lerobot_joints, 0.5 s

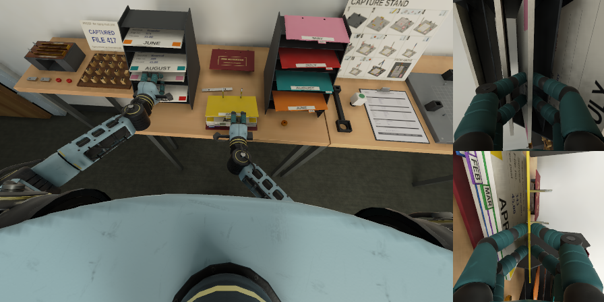R joints -5 5 -44 97 -71 -44 76, 499 -16 71, 97 4 -23, 23 0 97, 2, tips 19 -8 130, 19 10 131, -19 10 131, -19 -8 130. L joints 13 54 -38 102 -35 -33 92, 609 315 139, 98 2 -21, -21 0 -98, 0, tips 18 8 130, 19 -9 131, -19 -8 130, -19 8 131. Torso joints 699. Base. Head 4 67. Camera 111 5 614, 39 2 -92, 6 -100 0
{"right_j1.pos": -4.9, "right_j2.pos": 4.7, "right_j3.pos": -44.5, "right_j4.pos": 96.7, "right_j5.pos": -70.9, "right_j6.pos": -44.1, "right_j7.pos": 76.5, "right_grip.pos": 1, "right_thumb_x.pos": 18.6, "right_thumb_y.pos": -8.0, "right_thumb_z.pos": 130.1, "right_index_x.pos": 18.6, "right_index_y.pos": 9.8, "right_index_z.pos": 131.0, "right_middle_x.pos": -18.6, "right_middle_y.pos": 10.2, "right_middle_z.pos": 130.9, "right_ring_x.pos": -18.6, "right_ring_y.pos": -7.6, "right_ring_z.pos": 130.4, "left_j1.pos": 12.6, "left_j2.pos": 54.0, "left_j3.pos": -38.1, "left_j4.pos": 101.9, "left_j5.pos": -34.8, "left_j6.pos": -32.6, "left_j7.pos": 91.7, "left_grip.pos": 0, "left_thumb_x.pos": 18.5, "left_thumb_y.pos": 7.8, "left_thumb_z.pos": 130.1, "left_index_x.pos": 18.6, "left_index_y.pos": -8.6, "left_index_z.pos": 130.5, "left_middle_x.pos": -18.6, "left_middle_y.pos": -8.5, "left_middle_z.pos": 130.1, "left_ring_x.pos": -18.6, "left_ring_y.pos": 7.8, "left_ring_z.pos": 130.7, "t1.pos": 698.7, "forward.pos": 0.0, "left.pos": 0.0, "turn_left.pos": 0.0, "pan.pos": 3.6, "tilt.pos": 66.8}

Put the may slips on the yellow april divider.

{"right_j1.pos": -5.7, "right_j2.pos": 3.5, "right_j3.pos": -43.3, "right_j4.pos": 100.2, "right_j5.pos": -59.8, "right_j6.pos": -46.9, "right_j7.pos": 64.3, "right_grip.pos": 6, "right_thumb_x.pos": 18.6, "right_thumb_y.pos": -11.1, "right_thumb_z.pos": 130.2, "right_index_x.pos": 18.6, "right_index_y.pos": 11.9, "right_index_z.pos": 130.7, "right_middle_x.pos": -18.6, "right_middle_y.pos": 12.2, "right_middle_z.pos": 130.6, "right_ring_x.pos": -18.6, "right_ring_y.pos": -11.1, "right_ring_z.pos": 130.0, "left_j1.pos": -5.7, "left_j2.pos": 61.4, "left_j3.pos": -30.7, "left_j4.pos": 113.6, "left_j5.pos": -54.1, "left_j6.pos": -38.2, "left_j7.pos": 109.5, "left_grip.pos": 0, "left_thumb_x.pos": 18.5, "left_thumb_y.pos": -7.0, "left_thumb_z.pos": 122.2, "left_index_x.pos": 18.6, "left_index_y.pos": 16.9, "left_index_z.pos": 115.2, "left_middle_x.pos": -18.6, "left_middle_y.pos": 14.8, "left_middle_z.pos": 116.2, "left_ring_x.pos": -18.6, "left_ring_y.pos": -17.2, "left_ring_z.pos": 115.6, "t1.pos": 699.5, "forward.pos": 0.0, "left.pos": 0.0, "turn_left.pos": 0.0, "pan.pos": 3.6, "tilt.pos": 66.8}
